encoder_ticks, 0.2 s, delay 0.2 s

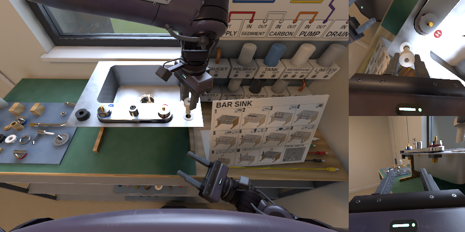R joints -30 62 -38 130 10 34 21, 288 -38 184, 46 86 19, 88 -47 0, 57. L joints 133 1 -116 91 -63 43 -59, 446 -48 297, -1 0 -100, 86 50 -1, 31. Torso joints 763. Base. Head 0 53. Camera 129 -3 646, 60 0 -80, 0 -100 0
1704,2749,1620,3522,2158,2435,2289,57,3564,2054,726,3086,1326,2538,1375,31,763,0,0,2048,2048,2651

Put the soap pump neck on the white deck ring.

1704,2749,1620,3521,2158,2435,2290,57,3556,2059,728,3093,1332,2524,1381,0,763,0,0,2048,2049,2650
